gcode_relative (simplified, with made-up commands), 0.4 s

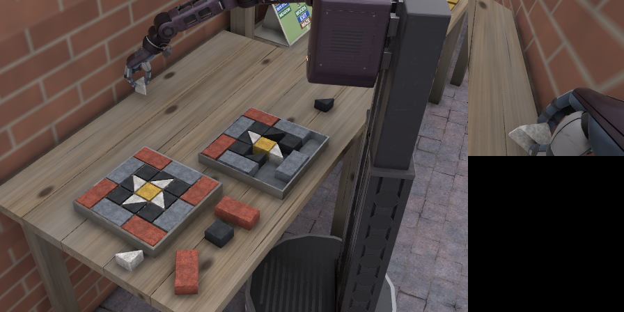R 633 -216 78, 0 0 -100, 94 34 0, 24, tips 13 20 105, 20 57 105, 5 56 105, -8 34 48, -18 34 44. Base. Camera 134 1152 1002, 11 -75 -65, -99 -15 0

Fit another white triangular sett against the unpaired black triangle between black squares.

G91 G1 X-78.2 Y28.4 Z6.0 A0.3 B-0.4 C16.0 S9.2
M100 (ring) -0.9 0.9 -0.9
